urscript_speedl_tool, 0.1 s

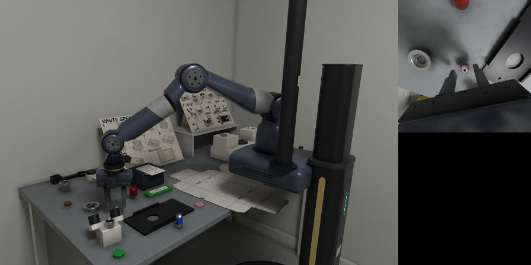R -279 460 878, 0 100 1, 100 0 3, 41. Base. Camera 1265, 0 22 97, 100 -2 0

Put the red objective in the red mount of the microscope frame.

speedl(in_tool([0.000, 0.002, 0.062, 0.00, 0.00, 0.00]), a=5)
rq_move(159)
set_base([0.000, 0.000, 0.00])
